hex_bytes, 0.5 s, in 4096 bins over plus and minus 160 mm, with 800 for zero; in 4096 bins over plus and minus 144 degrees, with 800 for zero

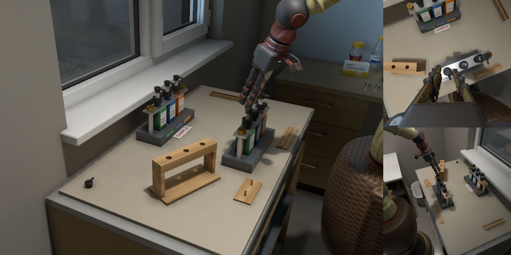R 192 426 1001, -23 94 24, 72 0 70, 32. Base. Camera 655, 2 47 88, 100 -3 0

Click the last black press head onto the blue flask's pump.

9784B0819815803635AF3800800800
